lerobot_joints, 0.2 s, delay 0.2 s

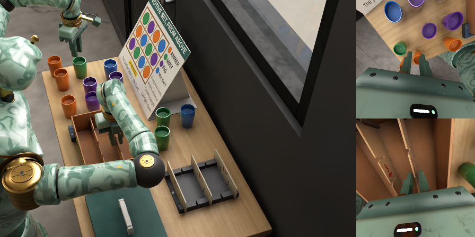R joints 116 25 -84 117 -125 118 -29, 482 -61 46, 0 0 -100, 99 -15 0, 16. L joints 147 62 -96 117 161 -129 55, 488 285 170, -1 0 -100, -75 -66 1, 20. Torso joints 79. Base. Camera 132 -1102 1258, 34 61 -71, 88 -47 2
{"right_j1.pos": 116.1, "right_j2.pos": 25.0, "right_j3.pos": -83.6, "right_j4.pos": 116.7, "right_j5.pos": -125.2, "right_j6.pos": 118.1, "right_j7.pos": -29.2, "right_grip.pos": 15, "left_j1.pos": 147.0, "left_j2.pos": 61.9, "left_j3.pos": -96.4, "left_j4.pos": 116.9, "left_j5.pos": 160.9, "left_j6.pos": -129.2, "left_j7.pos": 55.1, "left_grip.pos": 18, "t1.pos": 78.9, "forward.pos": 0.0, "left.pos": 0.0, "turn_left.pos": 0.0}

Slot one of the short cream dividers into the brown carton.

{"right_j1.pos": 124.8, "right_j2.pos": 27.3, "right_j3.pos": -78.8, "right_j4.pos": 113.4, "right_j5.pos": -119.4, "right_j6.pos": 125.9, "right_j7.pos": -37.3, "right_grip.pos": 15, "left_j1.pos": 147.1, "left_j2.pos": 61.9, "left_j3.pos": -96.4, "left_j4.pos": 116.9, "left_j5.pos": 161.0, "left_j6.pos": -129.2, "left_j7.pos": 55.2, "left_grip.pos": 18, "t1.pos": 78.5, "forward.pos": 0.0, "left.pos": 0.0, "turn_left.pos": 0.0}
